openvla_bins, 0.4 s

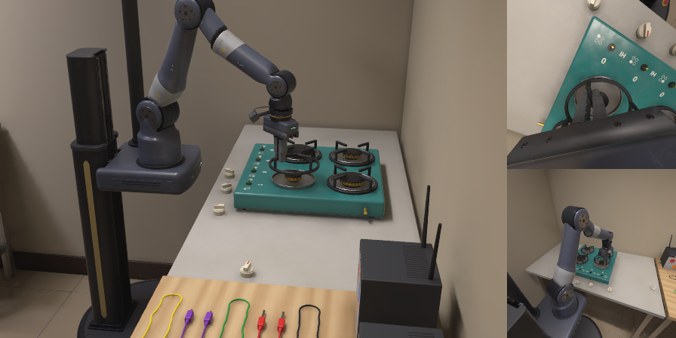R 80 -35 1788, 0 92 38, -60 -30 74, 8. Base. Camera 1650, 0 -92 -38

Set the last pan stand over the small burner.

127 135 133 128 128 128 0 128 128 128
